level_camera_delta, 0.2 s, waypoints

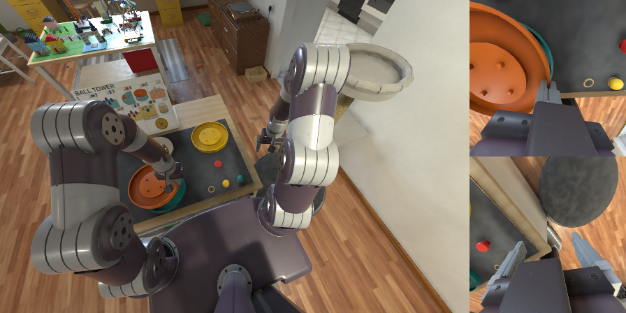R 158 649 420, 0 100 0, 100 0 -7, 94. L -252 683 277, 0 100 0, 99 0 10, 5. Base. Camera 1570, 0 86 51, 100 0 0

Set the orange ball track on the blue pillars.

R500500500 L508500495499501499495 B500500500
